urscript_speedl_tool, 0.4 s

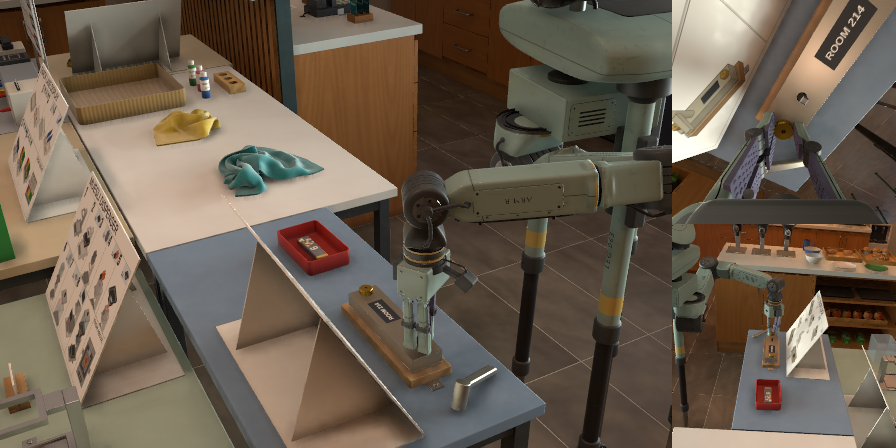R 111 744 996, 0 100 0, 54 0 84, 23. Base. Camera 1621, -2 47 88, 100 4 0

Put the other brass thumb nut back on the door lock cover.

speedl(in_tool([0.000, 0.000, 0.019, 0.00, 0.00, 0.00]), a=5)
rq_move(222)
set_base([0.000, 0.000, 0.000])
